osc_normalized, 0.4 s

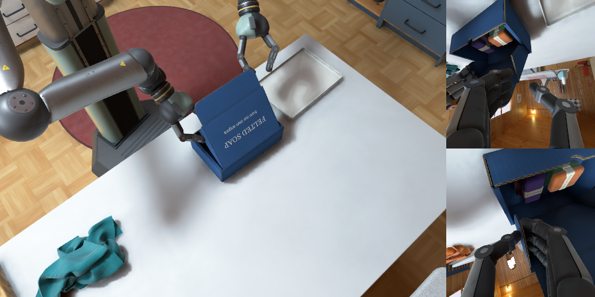R 551 -101 950, 74 2 -67, 23 93 28, 0, tips 0 -7 142, 23 8 145, 0 9 145, -23 11 146. L 570 139 1017, 63 -52 -58, 70 71 12, 29, tips 0 24 145, 23 -22 146, 0 -22 146, -23 -22 147. Base. Camera 941 -458 1841, -32 36 -88, 79 61 -4

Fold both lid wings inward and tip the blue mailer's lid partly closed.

[0.000, 0.000, 0.000, 0.000, 0.000, 0.000, 1.00, 0.000, 0.000, 0.000, 0.000, 0.000, 0.000, 0.000, 0.000, 0.000, 0.000, 0.000, 0.000, 0.007, 0.009, 0.051, 0.162, -0.196, -0.339, 0.54, 0.000, 0.000, 0.000, 0.000, 0.000, 0.000, 0.000, 0.000, 0.000, 0.000, 0.000, 0.000, 0.000, 0.000, 0.000]
